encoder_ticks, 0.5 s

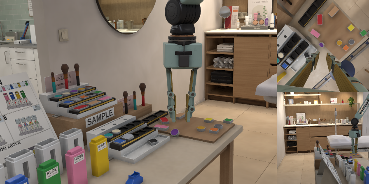R joints 16 26 121 6 33 33, 632 -149 96, 1 5 -100, -81 -59 -4, 34. Torso joints 36. Camera 93 798 455, 58 -77 -25, -81 -59 -5
2226,2349,3425,2113,2422,2426,34,36

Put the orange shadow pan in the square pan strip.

2325,2349,3477,2053,2365,2704,34,36
